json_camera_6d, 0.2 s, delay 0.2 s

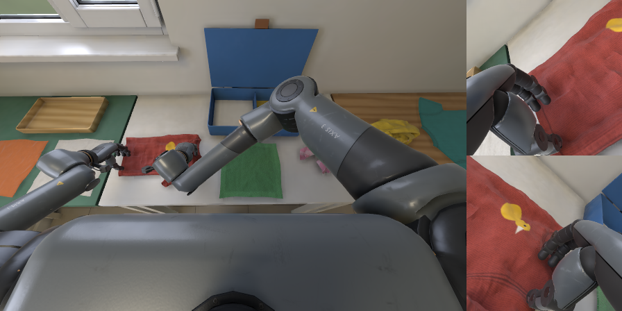R -192 20 653, 1 45 89, -2 -89 45, 45, tips 17 16 123, 26 78 125, 6 78 124, -15 77 121. L -461 21 652, 0 46 89, 2 89 -46, 45, tips 17 -16 124, 26 -77 125, 6 -78 124, -15 -78 121. Base. Head 0 63. Camera 625, 0 -45 -89
{"right": {"position": [-0.192, 0.020, 0.653], "rotation": [-1.000, 0.019, 0.000, -0.017, -0.893, 0.451], "gripper": 0.045, "thumb": [0.017, 0.016, 0.123], "index": [0.026, 0.078, 0.125], "middle": [0.006, 0.078, 0.124], "ring": [-0.015, 0.077, 0.121]}, "left": {"position": [-0.461, 0.021, 0.652], "rotation": [1.000, -0.013, 0.009, 0.016, 0.890, -0.456], "gripper": 0.045, "thumb": [0.017, -0.016, 0.124], "index": [0.026, -0.077, 0.125], "middle": [0.006, -0.078, 0.124], "ring": [-0.015, -0.078, 0.121]}, "base": [0.000, 0.000, 0.000], "head": [-0.002, 1.099]}

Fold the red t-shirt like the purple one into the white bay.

{"right": {"position": [-0.191, 0.023, 0.658], "rotation": [-1.000, 0.019, 0.000, -0.017, -0.892, 0.451], "gripper": 0.046, "thumb": [0.017, 0.015, 0.123], "index": [0.027, 0.078, 0.124], "middle": [0.006, 0.078, 0.124], "ring": [-0.015, 0.078, 0.121]}, "left": {"position": [-0.461, 0.024, 0.658], "rotation": [1.000, -0.013, 0.009, 0.016, 0.889, -0.457], "gripper": 0.045, "thumb": [0.017, -0.015, 0.124], "index": [0.026, -0.077, 0.125], "middle": [0.006, -0.078, 0.124], "ring": [-0.016, -0.078, 0.121]}, "base": [0.000, 0.000, 0.000], "head": [-0.002, 1.099]}
